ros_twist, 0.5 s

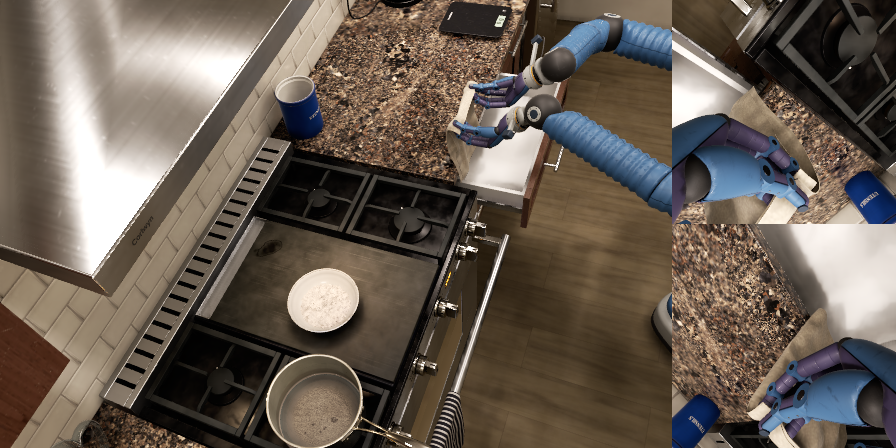R 758 -626 1084, 84 -55 0, -3 -5 -100, 0, tips 14 36 144, 25 46 143, 6 48 144, -10 43 138. L 863 -523 1079, 67 -75 1, -1 1 100, 0, tips 13 -36 143, 23 -48 143, 6 -49 143, -11 -43 138. Camera 1418 565 2310, -9 -61 -79, -92 36 -17

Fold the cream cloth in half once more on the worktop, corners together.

right_twist: {linear: {x: 0.040, y: -0.039, z: -0.002}, angular: {x: -0.16, y: -0.17, z: 0.02}}
right_gripper: {position: 0.000}
right_thumb: {thumb_x: 0.000, thumb_y: 0.000, thumb_z: 0.000}
right_index: {index_x: 0.000, index_y: 0.000, index_z: 0.000}
right_middle: {middle_x: 0.000, middle_y: 0.000, middle_z: 0.000}
right_ring: {ring_x: 0.000, ring_y: 0.000, ring_z: 0.000}
left_twist: {linear: {x: 0.042, y: -0.040, z: -0.002}, angular: {x: -0.17, y: -0.16, z: 0.00}}
left_gripper: {position: 0.001}
left_thumb: {thumb_x: 0.000, thumb_y: -0.013, thumb_z: -0.004}
left_index: {index_x: -0.001, index_y: 0.006, index_z: -0.004}
left_middle: {middle_x: 0.000, middle_y: 0.004, middle_z: -0.002}
left_ring: {ring_x: 0.000, ring_y: 0.000, ring_z: 0.000}
